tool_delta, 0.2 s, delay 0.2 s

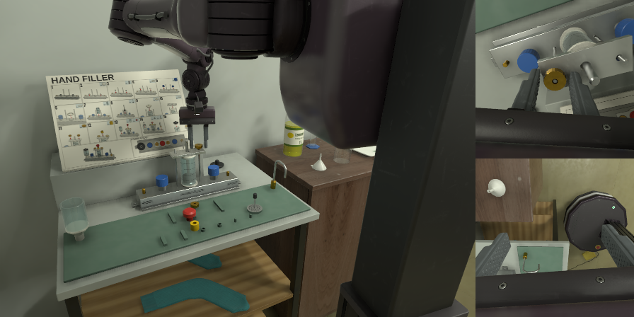R 428 169 1003, 0 100 -1, 54 -1 -84, 110. L -125 357 975, 0 100 0, -100 0 -9, 35. Camera 531, 0 39 92, 100 -1 0

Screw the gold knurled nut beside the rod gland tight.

R500500500 L499499500500500397500
